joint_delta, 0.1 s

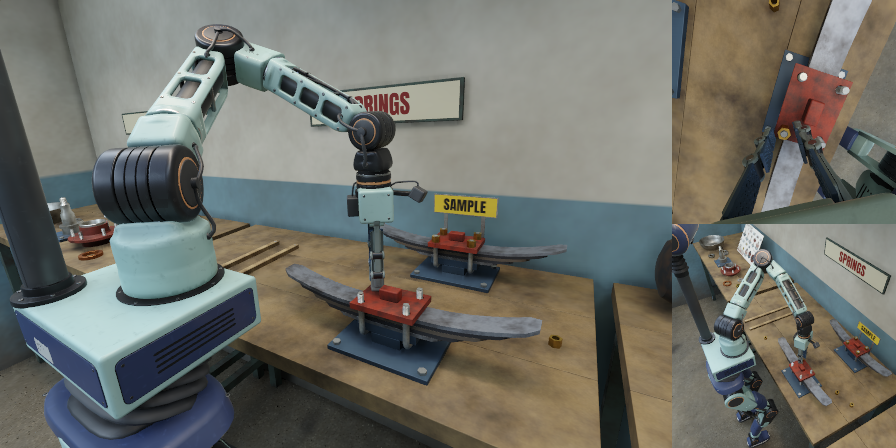R joints -33 54 -80 130 66 61 150, 342 -179 123, 0 0 -100, -84 -54 0, 33. Torso joints 379. Base. Camera -233 -484 431, 79 54 -29, 55 -83 -6

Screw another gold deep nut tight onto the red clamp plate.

R497497493499494503503500 B500500500
